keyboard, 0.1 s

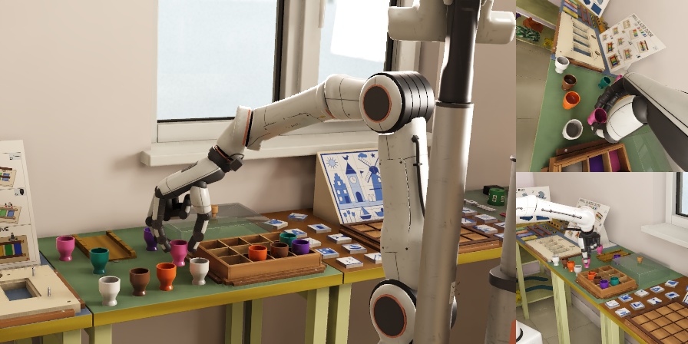R -149 529 1620, -3 100 0, -100 -3 3, 31, tips 21 38 177, 34 89 178, 9 91 178, -14 57 91, -30 56 81. Base. Camera 1382, 1 22 98, 100 -4 0

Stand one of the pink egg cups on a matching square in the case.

> d16 r8 w9 e1 x15 thumb 0 1 0 index 0 -1 0 middle 1 -1 0 ring 0 0 -2 little 0 0 -1
